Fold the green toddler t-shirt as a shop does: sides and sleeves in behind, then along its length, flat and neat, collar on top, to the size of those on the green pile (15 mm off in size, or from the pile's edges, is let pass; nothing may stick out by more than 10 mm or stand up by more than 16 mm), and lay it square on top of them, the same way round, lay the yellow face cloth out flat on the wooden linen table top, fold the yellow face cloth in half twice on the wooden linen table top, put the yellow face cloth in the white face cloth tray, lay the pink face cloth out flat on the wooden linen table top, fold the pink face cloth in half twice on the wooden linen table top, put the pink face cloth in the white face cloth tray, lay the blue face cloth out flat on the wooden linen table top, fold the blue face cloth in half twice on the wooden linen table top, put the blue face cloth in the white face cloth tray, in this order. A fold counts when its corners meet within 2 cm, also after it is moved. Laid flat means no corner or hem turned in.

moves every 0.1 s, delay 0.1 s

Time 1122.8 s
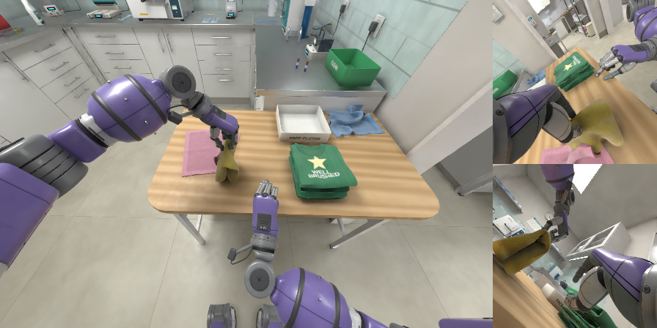C551 R510608313528541587492411544016t515525624i515569625m506544574r490540566e566601225 L478594343493600499400493495000t515464623i516444624m507455563r490457556e410553291 E500552

L508506500500500505500
L508506500500500505500
L509506500500500506500
L510506500500500506500
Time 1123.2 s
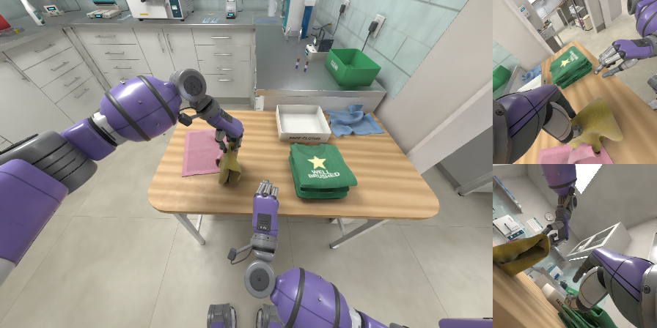C551 R510608313528541587492411545016t515525624i515569625m506544574r490540566e566601225 L480597343486599499401486495000t515464623i516444624m507455563r490457556e413552292 E500552

L511506500500500506500
L512505500500500506500
L513506500500500507500
L514505500500500507500
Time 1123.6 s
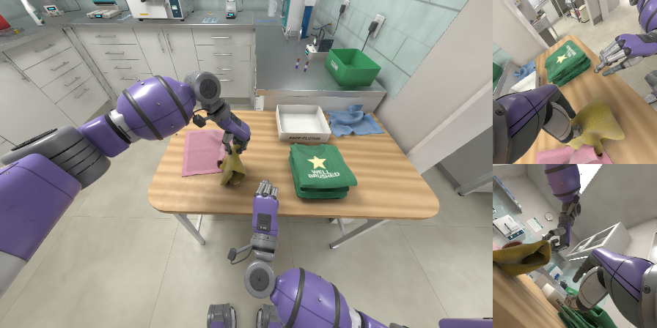C551 R510608313528541587492411545016t515525624i515569625m506544574r490540566e566601225 L484599343478598499403478495000t515464623i516444624m507455563r490457556e418552295 E500552

L514505500499500507500
L514505500499500506500
L514506500500500506500
L514507500500500507500
